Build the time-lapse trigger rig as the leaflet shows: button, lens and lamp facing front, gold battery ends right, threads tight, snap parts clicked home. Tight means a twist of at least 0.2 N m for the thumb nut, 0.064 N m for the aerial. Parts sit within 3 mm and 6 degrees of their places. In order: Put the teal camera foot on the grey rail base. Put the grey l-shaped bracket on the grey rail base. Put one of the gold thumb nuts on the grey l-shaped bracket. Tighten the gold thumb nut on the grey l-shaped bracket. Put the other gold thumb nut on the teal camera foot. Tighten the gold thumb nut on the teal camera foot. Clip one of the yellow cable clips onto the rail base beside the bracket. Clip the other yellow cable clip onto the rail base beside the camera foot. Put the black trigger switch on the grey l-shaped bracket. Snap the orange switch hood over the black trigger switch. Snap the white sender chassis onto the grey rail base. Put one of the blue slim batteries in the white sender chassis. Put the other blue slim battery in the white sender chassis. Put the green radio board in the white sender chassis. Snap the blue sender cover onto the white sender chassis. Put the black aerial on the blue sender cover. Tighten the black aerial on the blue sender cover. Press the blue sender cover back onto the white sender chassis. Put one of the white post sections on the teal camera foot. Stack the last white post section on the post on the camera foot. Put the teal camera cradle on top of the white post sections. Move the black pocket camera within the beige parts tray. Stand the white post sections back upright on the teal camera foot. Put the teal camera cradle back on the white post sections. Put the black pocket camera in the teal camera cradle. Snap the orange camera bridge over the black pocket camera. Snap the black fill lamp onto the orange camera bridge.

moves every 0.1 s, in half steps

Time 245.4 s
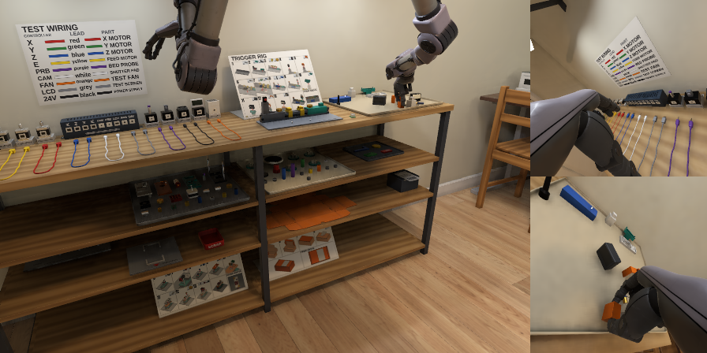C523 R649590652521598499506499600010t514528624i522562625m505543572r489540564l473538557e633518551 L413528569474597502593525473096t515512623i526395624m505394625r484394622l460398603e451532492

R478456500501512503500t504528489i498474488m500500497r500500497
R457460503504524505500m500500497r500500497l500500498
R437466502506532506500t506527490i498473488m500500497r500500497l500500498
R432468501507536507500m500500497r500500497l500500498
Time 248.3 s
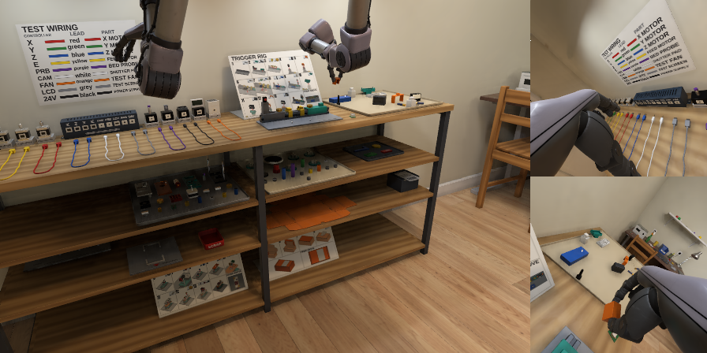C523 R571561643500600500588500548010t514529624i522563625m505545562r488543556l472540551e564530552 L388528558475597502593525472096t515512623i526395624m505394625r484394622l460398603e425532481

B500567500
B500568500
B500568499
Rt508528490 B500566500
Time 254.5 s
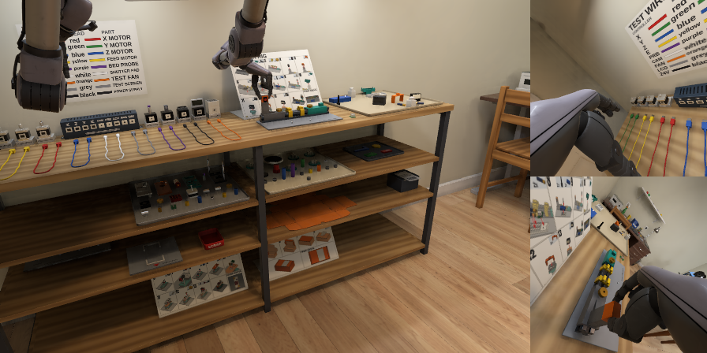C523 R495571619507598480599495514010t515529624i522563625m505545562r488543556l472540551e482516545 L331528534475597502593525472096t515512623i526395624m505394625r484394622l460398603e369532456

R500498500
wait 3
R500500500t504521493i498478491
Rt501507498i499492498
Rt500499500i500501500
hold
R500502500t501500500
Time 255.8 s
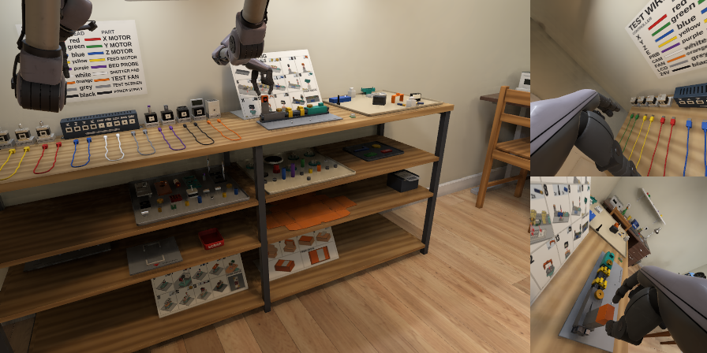C523 R495566619507598480599496515020t516522624i523570626m505544564r488542558l472540552e483516544 L331528534474597502593525472096t515512623i526395624m505394625r484394622l460398603e368532456

R537468502506476506500t499490500i501511500m500499508r500497507l500499504
R550484499506468509500t499492500i501508500m500499507r500499506l500499505
R554496502508464510500m500500505r500500504l500499504
R556500503509464508500l500499504
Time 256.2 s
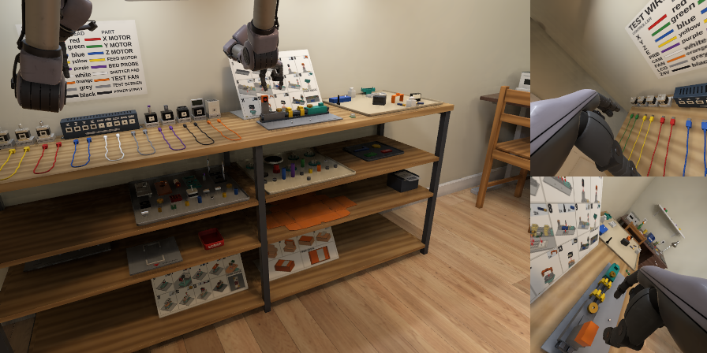C523 R506563619505599487592501538033t515513624i523579626m505543573r489540565l473538558e493524537 L331528534475597502593525472096t515512623i526395624m505394625r484394622l460398603e368532456

R556500503509464508500
R556500503510464507500r500500501
R554500502510464507500m500500501
R552500500510466507500
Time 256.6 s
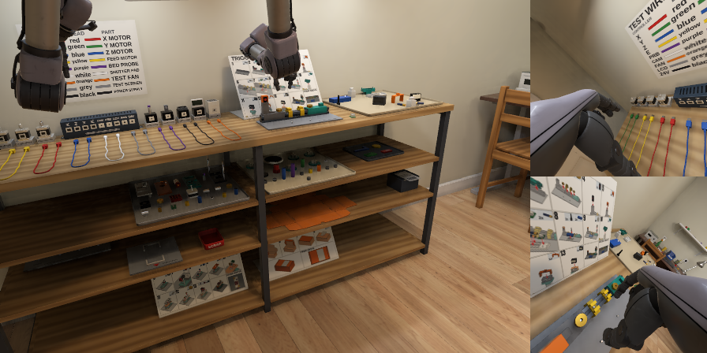C523 R517563620502600495579502561034t515513624i523580626m505543574r489540566l473538559e509529529 L331528534475597502593525472096t515512623i526395624m505394625r484394622l460398603e368532456

R549498501508468505500
R539500502508474503500
R525500502506482502500
R512500500503492502500
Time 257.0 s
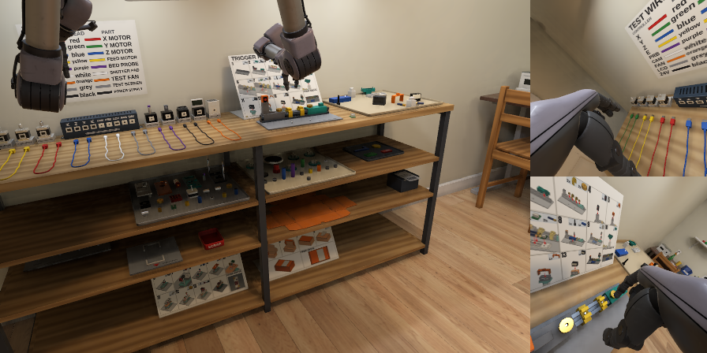C523 R524563621501600500567500574034t515513624i523580626m505543574r489540566l473538559e523529523 L331528534475597502593525472096t515512623i526395624m505394625r484394622l460398603e368532456

R504500500
hold
hold
hold
B499497501
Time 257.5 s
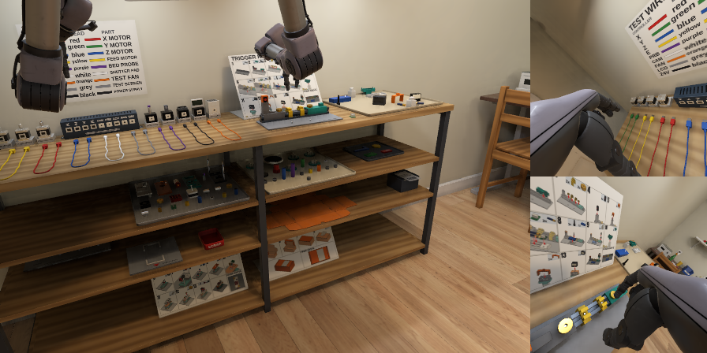C523 R524563621500600500568500574034t515513624i523580626m505543574r489540566l473538559e524529523 L331528534474597502593525472096t515512623i526395624m505394625r484394622l460398603e368532456

B499492503
B498485505
B496479507
B495473509
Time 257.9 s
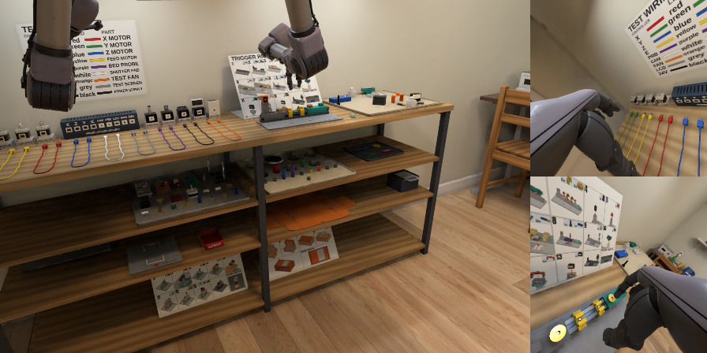C523 R528563623500600500566500575034t515513624i523580626m505543574r489540566l473538559e529529525 L337528533475597501593525474096t515512623i526395624m505394625r484394622l460398603e374532456

B495468511
B494463512
B493457514
B492452516
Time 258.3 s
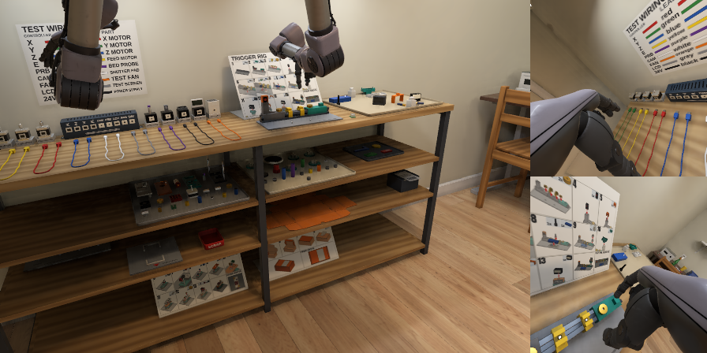C523 R538563630500600500564500577034t515513624i523580626m505543574r489540566l473538559e542529532 L350528533474597500594525477096t515512623i526395624m505394625r484394622l460398603e389532457

B491447518
B491444519
B491441520
B490437522
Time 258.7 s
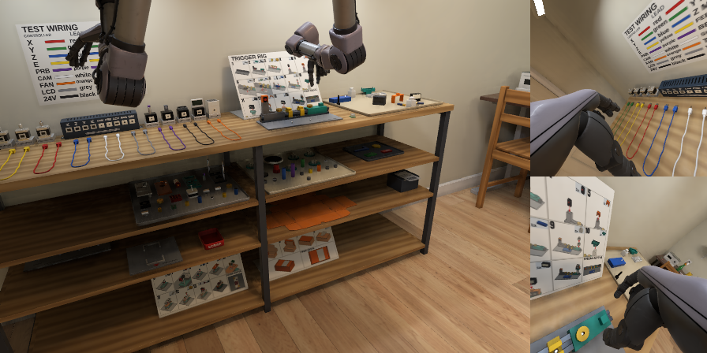C523 R552563641500600500559500581034t515513624i523580626m505543574r489540566l473538559e561529542 L370528533474597499595525483096t515512623i526395624m505394625r484394622l460398603e413532460

B489433523
B489431523
B489430523
B489428524
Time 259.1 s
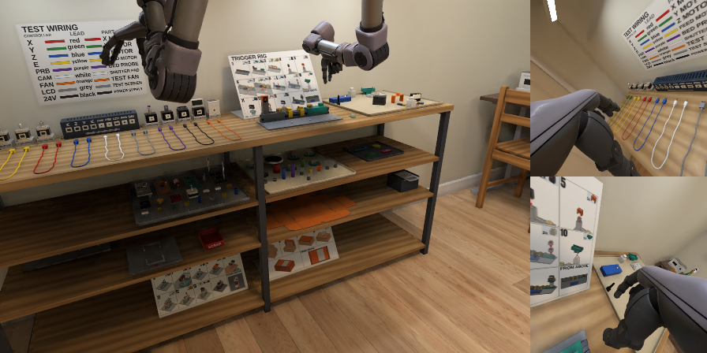C523 R568563655500600500553500585034t515513624i523580626m505543574r489540566l473538559e583529557 L394528535475597497596525490096t515512623i526395624m505394625r484394622l460398603e441532465

B489426525
B489427525
B488425526
B488426525
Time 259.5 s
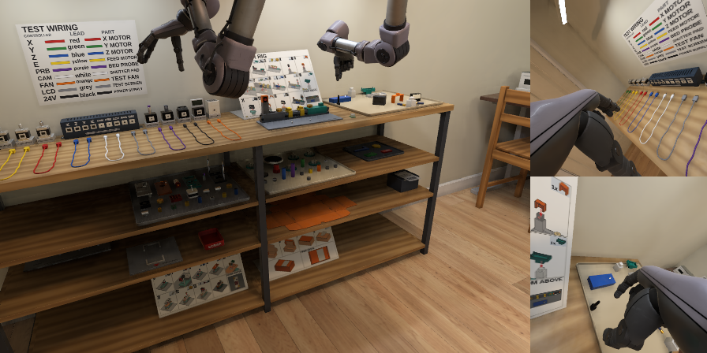C523 R582563670500600500547500588034t515513624i523580626m505543574r489540566l473538559e606529575 L417528538475597496597525496096t515512623i526395624m505394625r484394622l460398603e472532472

B489428524
B489430524
B489430524
B489433522
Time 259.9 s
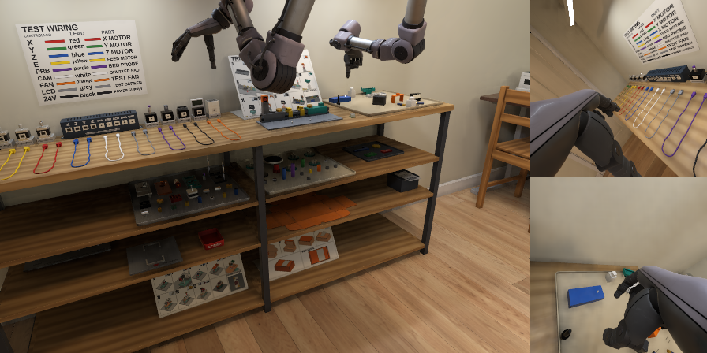C523 R598563689500600500540500592034t515513624i523580626m505543574r489540566l473538559e627529594 L444528544475597494597525504096t515512623i526395624m505394625r484394622l460398603e501532481

B490436521
B491440520
B491443520
B491448518
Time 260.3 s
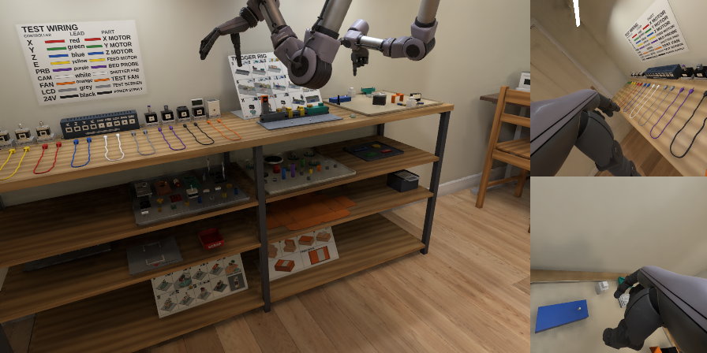C523 R609563704500600500535500594034t515513624i523580626m505543574r489540566l473538559e644529611 L464528550476597492596525510096t515512623i526395624m505394625r484394622l460398603e525532491

B492453516
B493458514
B494462513
B495468511
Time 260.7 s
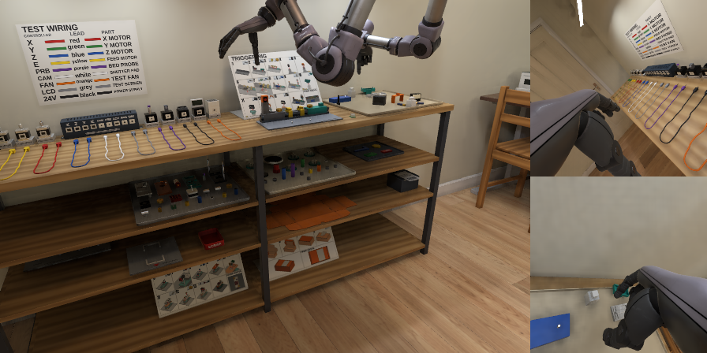C523 R616563714500600500531500595034t515513624i523580626m505543574r489540566l473538559e656529624 L477528555476597491596525514096t515512623i526395624m505394625r484394622l460398603e542532499

B495473509
B496479507
B497485505
B499491503
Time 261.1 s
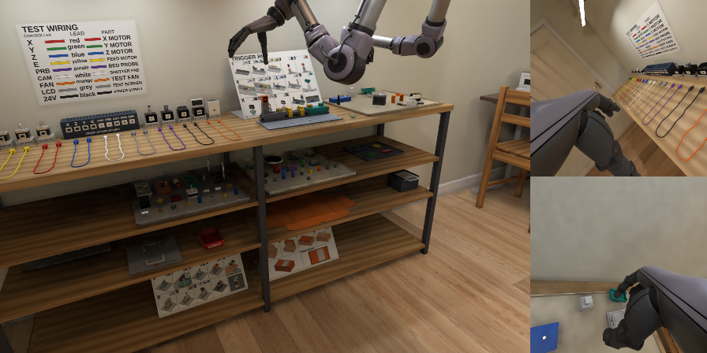C523 R619563719500600500529500596034t515513624i523580626m505543574r489540566l473538559e662529631 L483528557476597491596525515096t515512623i526395624m505394625r484394622l460398603e550532503

hold
R498500499
hold
hold
hold
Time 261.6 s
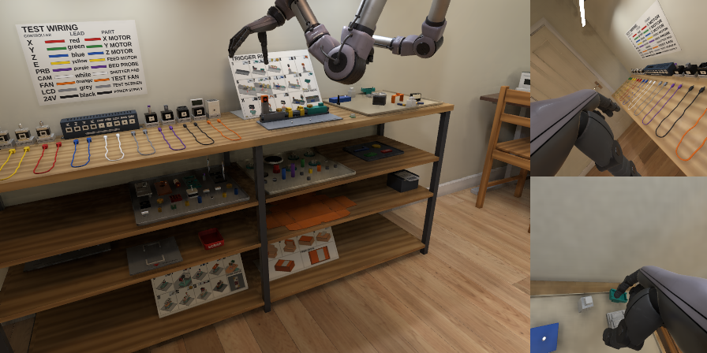C523 R619563719500600500529500596034t515513624i523580626m505543574r489540566l473538559e662529631 L483528557476597491596525515096t515512623i526395624m505394625r484394622l460398603e551532504

R511510505500492500500
R522522510500482500500
R537534517500474500500
R545542522500466500500
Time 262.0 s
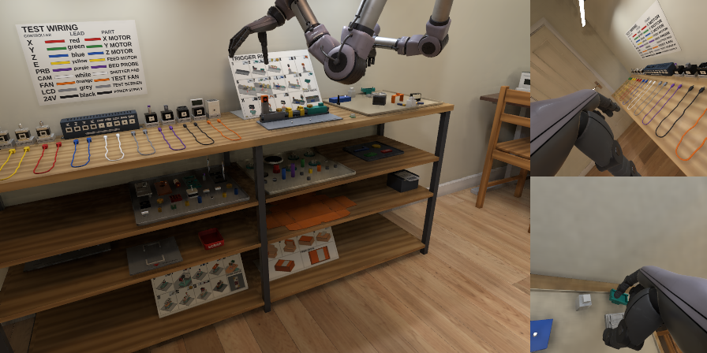C523 R623567721500600500518500598034t515513624i523580626m505543574r489540566l473538559e669528632 L483528557476597491596525515096t515512623i526395624m505394625r484394622l460398603e551532503

R551546524502462501500
R551548524502460501500
R551552524502460501500
R550550525502460501500
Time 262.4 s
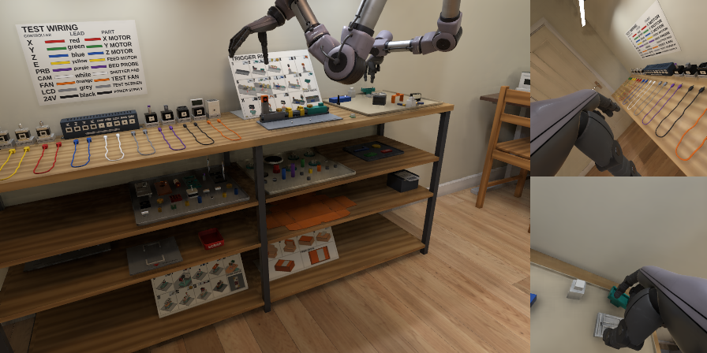C523 R634577727501600500489500599034t515513624i523580626m505543574r489540566l473538559e683523634 L483528557476597491596525516096t515512623i526395624m505394625r484394622l460398603e551532503

R551548524500462500500
R548544522500464500500
R535536516502474501500
R521528511502484501500
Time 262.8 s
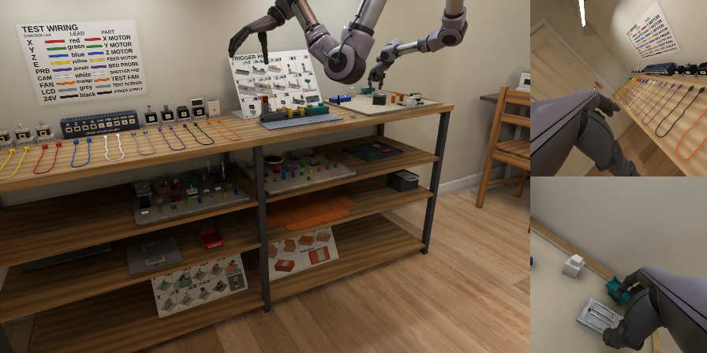C523 R644587731501600501465500594034t515513624i523580626m505543574r489540566l473538559e688519637 L483528557476597491596525516096t515512623i526395624m505394625r484394622l460398603e551532504

R510518507
R503506502
hold
hold
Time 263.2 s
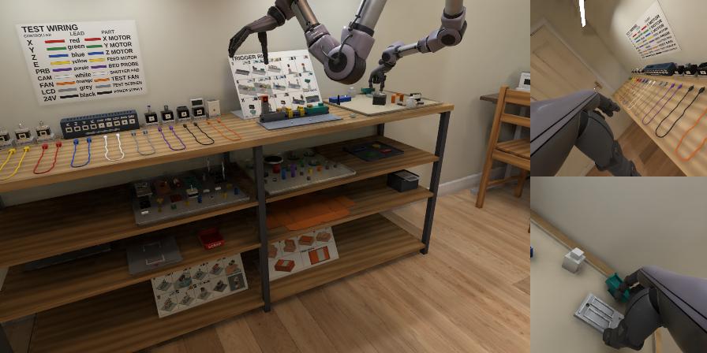C523 R645589732500600501462499592034t515513624i523580626m505543574r489540566l473538559e687519637 L483528557476597491596525516096t515512623i526395624m505394625r484394622l460398603e551532504

hold
hold
hold
R498500499
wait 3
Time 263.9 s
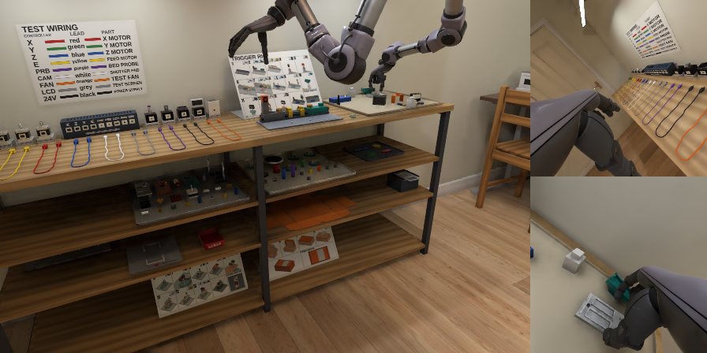C523 R645589732500600501462499592034t515513624i523580626m505543574r489540566l473538559e687519637 L483528557476597491596525516096t515512623i526395624m505394625r484394622l460398603e551532504

R498518499
R499534497499500502500
R499536497
R500530500
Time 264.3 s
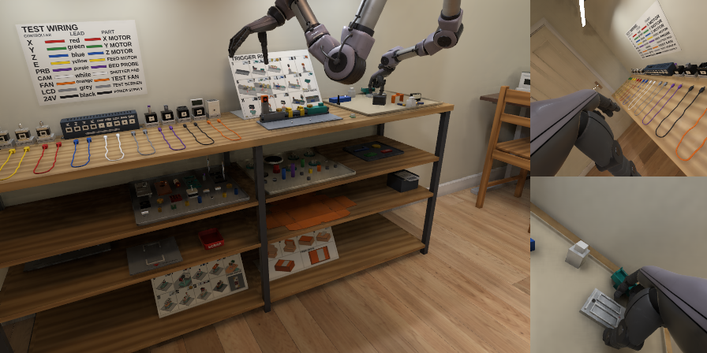C523 R645595731500600500462500592034t515513624i523580626m505543574r489540566l473538559e684521637 L483528557476597491596525516096t515512623i526395624m505394625r484394622l460398603e551532504

R500518500
hold
hold
R501502498500514500500t500502500i500499500
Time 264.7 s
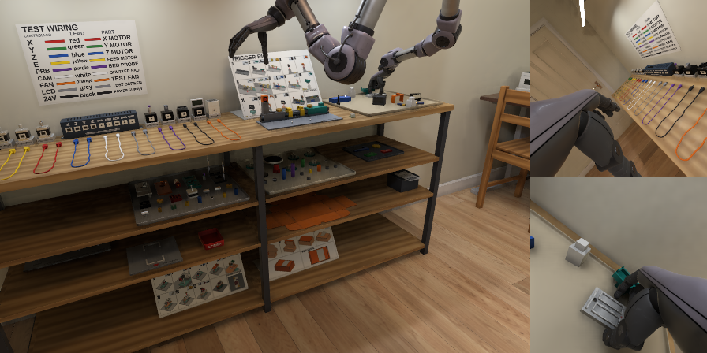C523 R644596732499600500463500593034t515512624i523579625m505543574r489540566l473538559e682521637 L483528557476597491596525516096t515512623i526395624m505394625r484394622l460398603e551532504

R502502497500526500500t500506500i499495500
R499502497500520500500t500509500
Rt501505500i500495500
Rt501504500i500495500
